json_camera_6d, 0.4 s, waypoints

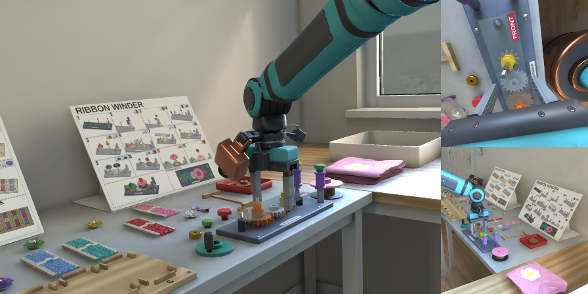R 111 117 980, 6 99 15, 75 5 -66, 70. Camera 311, -6 -99 -15
{"arm": {"position": [0.111, 0.117, 0.980], "rotation": [0.659, -0.152, 0.737, 0.750, 0.052, -0.660], "gripper": 0.070}}

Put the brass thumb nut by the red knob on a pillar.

{"arm": {"position": [0.096, 0.080, 0.992], "rotation": [0.658, -0.152, 0.737, 0.750, 0.056, -0.659], "gripper": 0.070}}
